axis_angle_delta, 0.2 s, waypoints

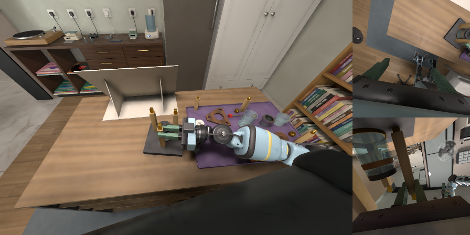R 442 -31 141, 33 94 0, -94 33 0, 19. L 330 300 383, 0 0 -100, 0 -100 0, 110. Base. Camera 197 -20 503, 62 -17 -76, -26 -97 0

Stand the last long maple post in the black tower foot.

right position: 0.0 0.0 -0.8; rotation: 0.43 0.81 0.39 0.1; gripper: 0.0
left position: 0.0 0.0 0.0; rotation: 0.33 0.94 -0.01 0.1
base: -0.1 0.0 0.0
